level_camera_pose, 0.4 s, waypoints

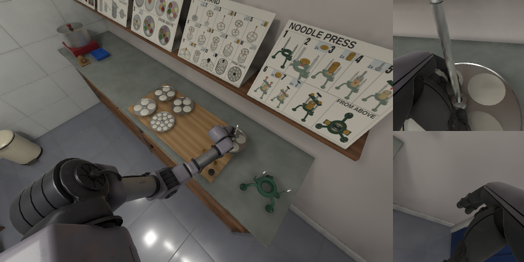R 478 567 -134, 7 99 -11, 89 -1 45, 96, tips 15 -12 123, 26 105 124, 5 106 125, -16 106 122, -40 102 103. L 214 776 448, 44 89 -14, -17 -7 -98, 17, tips 15 -24 108, 23 -68 109, 5 -44 74, -11 -40 65, -27 -38 59. Base. Head 56 57. Camera 850, 0 84 55, 100 0 0
R619642217507599489589499545096t500500500i500500500m500500500r500500500l500500500 L554694362544589486483493402017t500500500i500500500m500500500r500500500l500500500 B500500500 E500500

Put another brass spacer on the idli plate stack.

L553692363544589486483493402022t500502500i500497500r500500499
